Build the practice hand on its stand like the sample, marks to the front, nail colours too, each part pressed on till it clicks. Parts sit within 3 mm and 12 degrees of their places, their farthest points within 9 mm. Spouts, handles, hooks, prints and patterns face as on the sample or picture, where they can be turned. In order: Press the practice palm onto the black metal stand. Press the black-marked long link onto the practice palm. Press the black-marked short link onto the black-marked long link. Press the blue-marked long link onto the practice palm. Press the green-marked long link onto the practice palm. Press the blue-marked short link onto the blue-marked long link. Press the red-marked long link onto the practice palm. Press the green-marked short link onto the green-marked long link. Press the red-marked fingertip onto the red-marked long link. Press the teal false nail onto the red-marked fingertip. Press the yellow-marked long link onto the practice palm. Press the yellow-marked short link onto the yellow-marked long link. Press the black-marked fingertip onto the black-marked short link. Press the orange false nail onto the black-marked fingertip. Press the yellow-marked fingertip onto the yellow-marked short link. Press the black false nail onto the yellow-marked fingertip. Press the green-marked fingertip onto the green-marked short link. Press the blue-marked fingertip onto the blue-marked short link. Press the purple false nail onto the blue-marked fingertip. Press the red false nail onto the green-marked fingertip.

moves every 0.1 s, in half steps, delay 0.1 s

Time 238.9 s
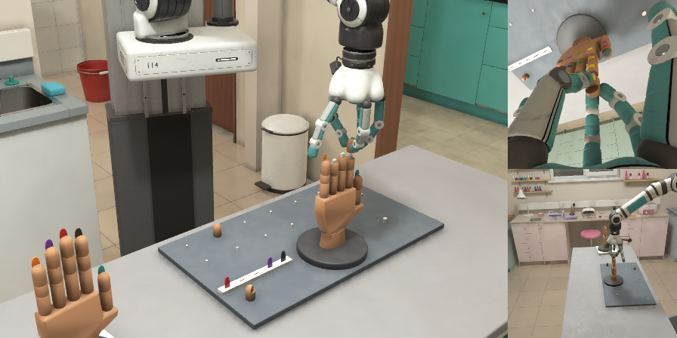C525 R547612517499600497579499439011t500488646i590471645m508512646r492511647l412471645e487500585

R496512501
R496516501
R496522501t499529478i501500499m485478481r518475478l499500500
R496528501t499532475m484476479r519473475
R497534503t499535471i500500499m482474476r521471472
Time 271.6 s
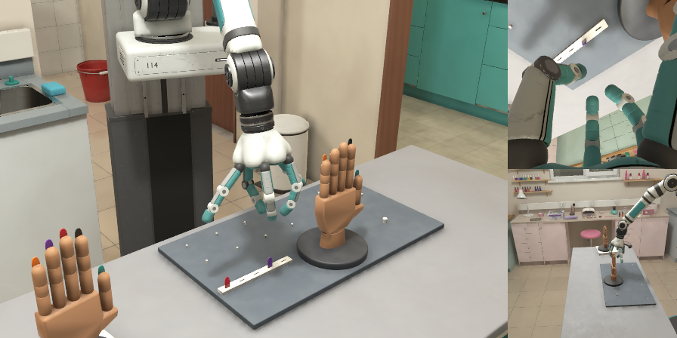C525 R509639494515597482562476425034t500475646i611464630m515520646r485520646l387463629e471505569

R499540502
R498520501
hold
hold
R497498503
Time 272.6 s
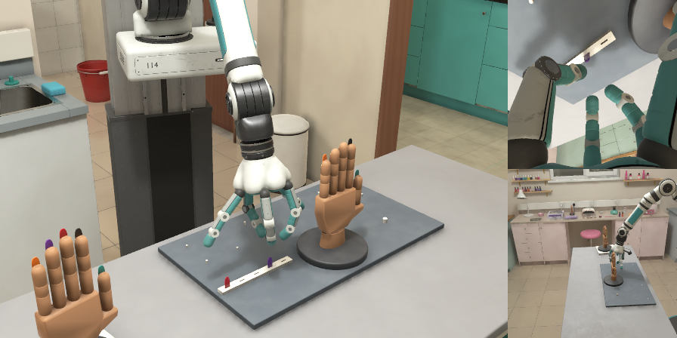C525 R509648494515597481562476425030t500477646i611464631m513519646r486519646l387463629e472510566

R497536503t500504500m498496500r503497500
R498540501t500504500m498496500r503496500
R498540501t500504500m497496500
R499530502t500504500m497496500r503496500
R499518502t500504500m497496500r503496500
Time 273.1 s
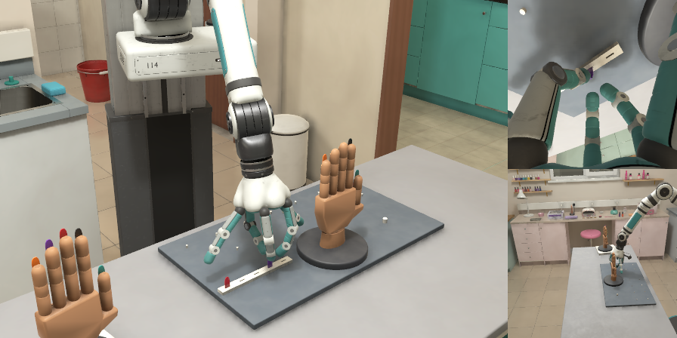C525 R509659494515597482562476425018t500483646i611464631m510514647r490514646l387463629e474517562

R498508501t500504500m497496500r503496500
R496504501t500504500m497496500r503496500
Rt500504500m497496500r503496500
Rt500505500m496495500r503495500
Rt500505500m495494501r504495499
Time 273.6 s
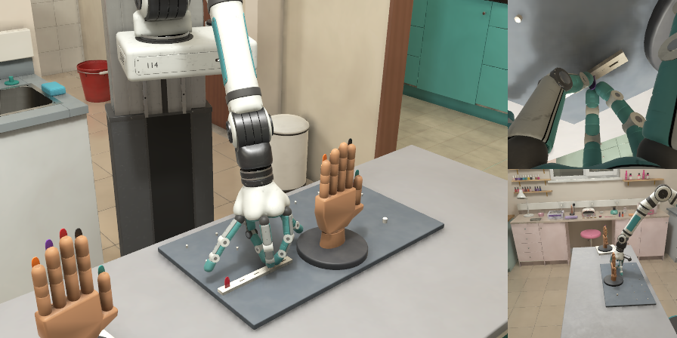C525 R509661494515597481562476425006t500489646i611464631m507508647r493509647l387463629e474518561

Rt500505500m495495501r505494501
R498494501t500506496m493492496r508491498l500500501
R498490501t500519485i499500501m486482482r514484484l503501503
R499482502t500531472i496501504m479473470r520475471l506502505
R499476502t500534468i493502506m477472467r522474467l506502505
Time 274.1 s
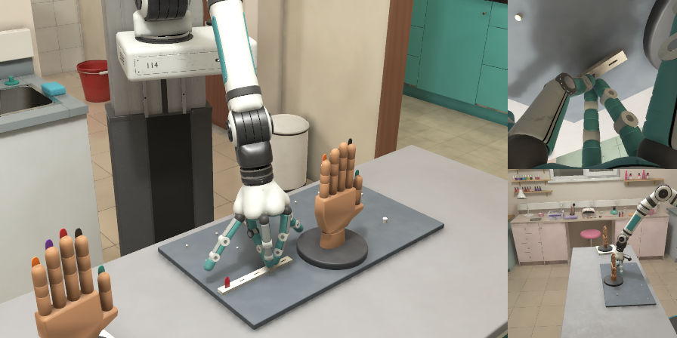C525 R509660494515597481562476425000t500493645i611464631m506504648r494505648l389464630e474516562

R497482503t500529474i493503506m479474471r520475472l506502505
Rt500523481i494502505m482477477r517478478l506502505
Rt500520485i494502504m483479479r516480480l506502505
Rl506502504
R498496501i497501502l506502504
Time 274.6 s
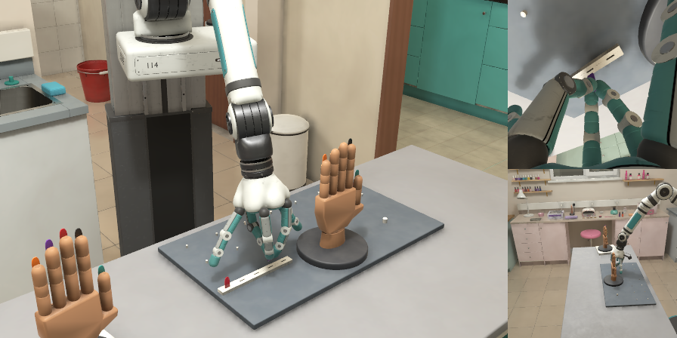C525 R509657494515597481562476425000t500496644i601467639m505506648r494506647l398467638e474515563

R498490501i495502503l506502504
R498478501i495502503l507502504
R498452501
R499424502i496501502l504502502
R500404508i496501502l504502502
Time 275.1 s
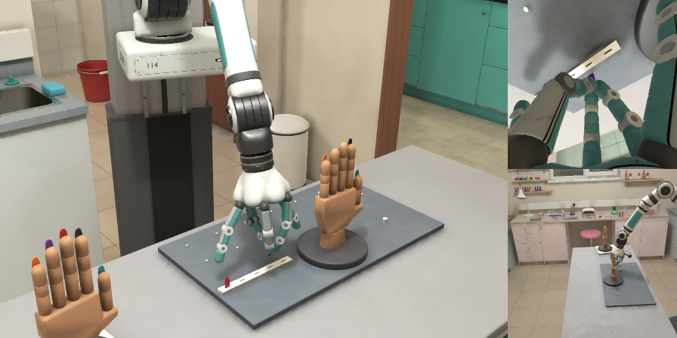C525 R509649494515597481562476425000t500496644i595469642m505506648r494506647l407469643e472509567

R504394522498500499500
R517390547495500495500t500522483i497501501m482477478r517478480l503501501
R534390569492502492500t500525479m480475474r519476476
R556392574489502489500t500528476i498501501m478473471r521474473
R576398564487500489500t500529474m478472469r521473471
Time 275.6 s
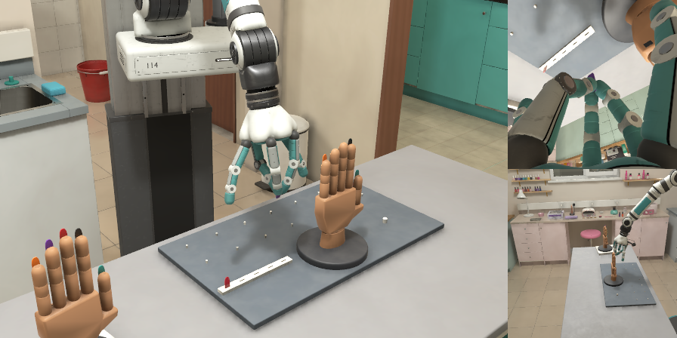C525 R515620505519595475560469426000t500496644i590471644m505506648r494506647l411471645e468488588

R588416540487500489500
R586438519489500491500i499500500
R562464506494500493500
R533484499496500495500t500524480i498500501m480474473r519476475l502500501
R512494499t500519486m482478479r517480481
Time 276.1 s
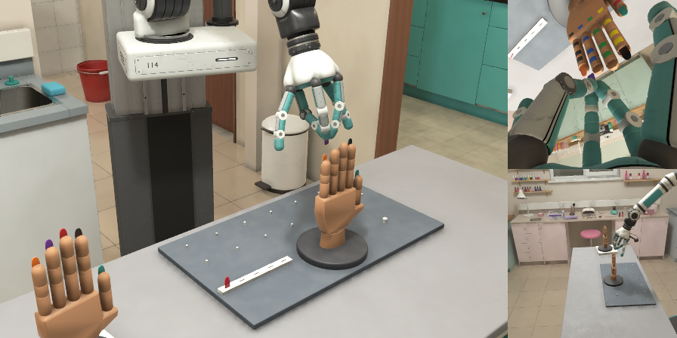C525 R536603512526590466557457430000t500496643i589471645m505506648r494506647l411471645e470484598

Ri499500500l501500501
hold
hold
R498504501505504503500
R498510499510508506500
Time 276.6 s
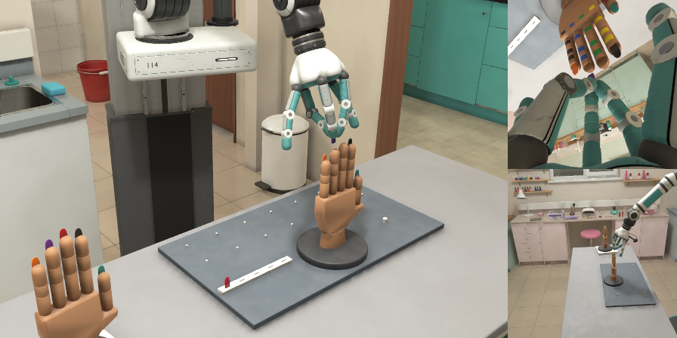C525 R537603512527590466556457429000t500496644i588471645m505506648r494506647l412471646e471485597

R499514498
R498514499t500520484i501500500l499500499
R499510498500500500500
R499506498
R500506500
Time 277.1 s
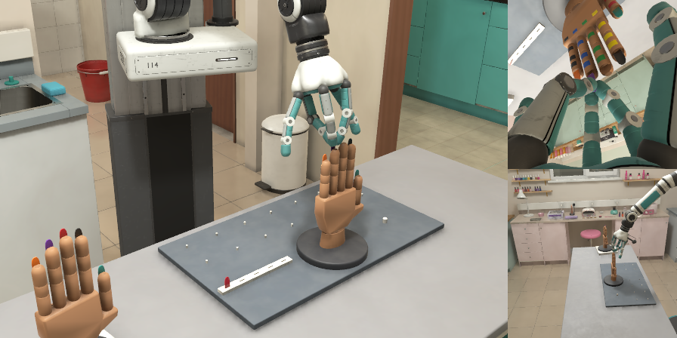C525 R537607511524592469555461426000t500496644i589471645m505506648r494506647l412471645e473487594

R498506501
R496506501
R496504501
Rt500520485m481478478
hold
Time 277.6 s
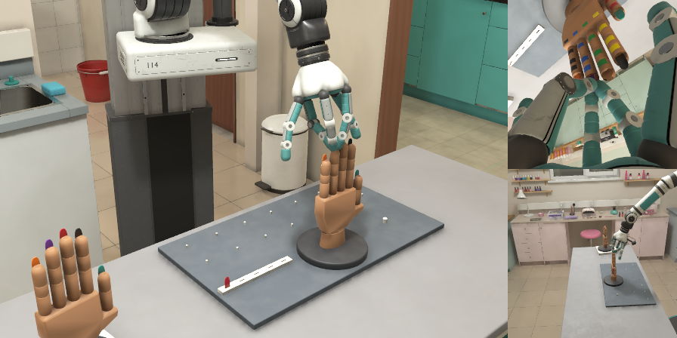C525 R537609511524592469555461426000t500496644i589471645m505506648r494506647l411471645e473487594

hold
Rt500510493m490488490r509489491
Rt500500499m500499500r501500500
Rt500499500m500501500r500501500
hold
Rt500500499m500500499r500500499
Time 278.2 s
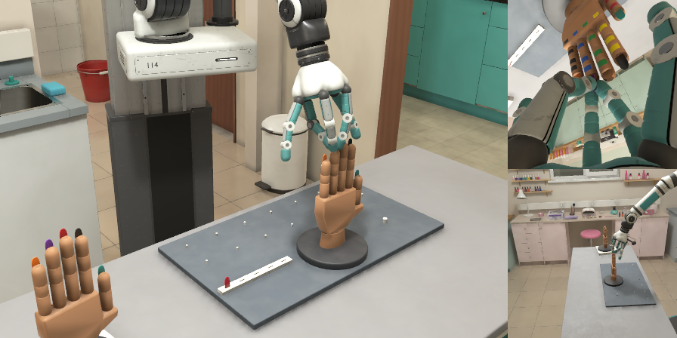C525 R537609511524592469555461426002t500494644i589471645m506507649r493508648l411471645e473487594

Rt500499500i502499499m500501499r500501499l498499499
Rt500495500i503499499m502503499r498503499l497499499
Rt500492502i512496493m502504499l487496493
Rt500492502i516495491r499503500l484495490
Rt500496502i515495490l485495490
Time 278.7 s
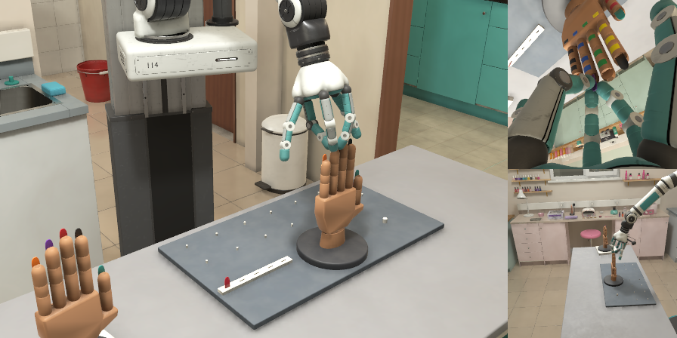C525 R537609511524592469555461426010t500488645i595469642m508510647r491511647l404469641e473487594

R498498501502500501500i512496491r501501500l489496491
R498494501505500505500i504499496l492497494
R500490500511498509500i504499496l495498495
R501486498519498515500i504499497l497499497
R501484498526498520500i508497493
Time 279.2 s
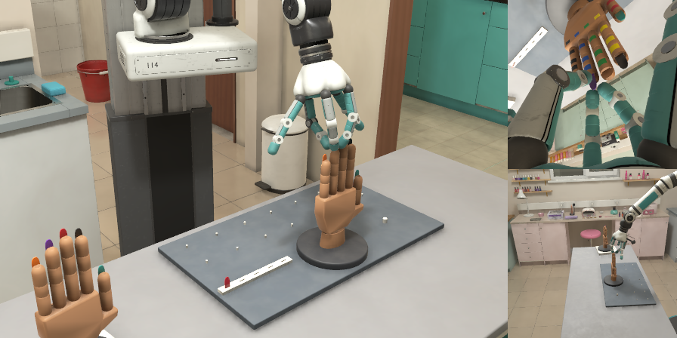C525 R537608511519595475557469424013t500485646i606466635m509512647r492512647l389464630e475489592

R501482498529496523500
R501484498527496522500i504499496l499500500
R501488498521498517500i501500499
R500492500515500510500
R496496501507500504500
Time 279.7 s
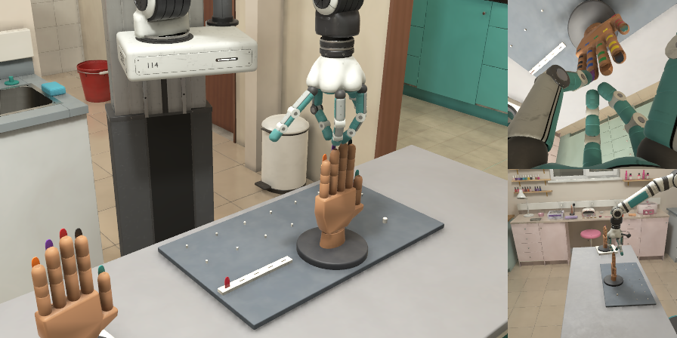C525 R538605511501600498562498422013t500485646i613463629m509512647r492512647l387463629e481497584

hold
hold
hold
Rt500503500m497496499r502496499
R498498501t500505500m496495499r503495499
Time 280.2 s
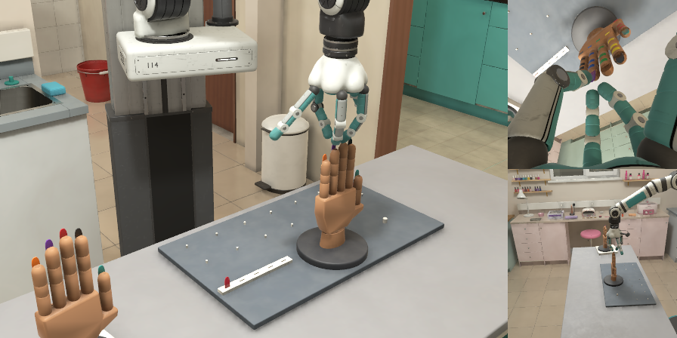C525 R538604511500600500562500422012t500486646i613463629m508511647r492512647l387463629e481498584

Rr503495500
Rt500505500m497496500r503496500
R499500502t500505500m496495502r504496501
Rt500505500m495495501r505495501
R496504501t500502499m495495499r505495500
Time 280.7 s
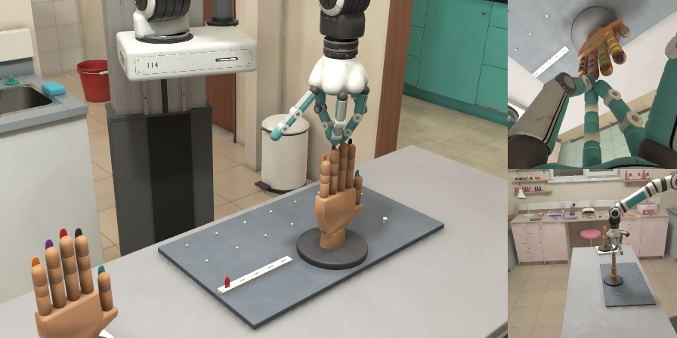C525 R538605511500600500562500422001t500493647i613463629m506506650r493507649l387463629e481498583

R496508501t500509495i497501503m491490493r509490494l502501502
R496512501t500511493i494502505m490489493r510489493l507502506
R499518502t500505497i494502505m493495496r507495496
R497524503i494502505
R497530503i494502504m492495496r508495496l503501502
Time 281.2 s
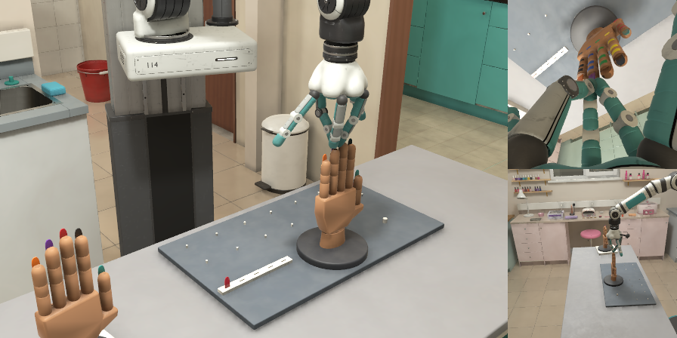C525 R538606511501600500562499422000t500498644i607465634m506503649r494503649l393465635e482498583

R496532501501500502500t500503498m492494495l503501502
Rt500504499m492492495r508493495
Rt500505498i499500501m491491494r509492494l503501502
Rm491490493r510491493
R497528503t500504498i499500501m492492495r508492495
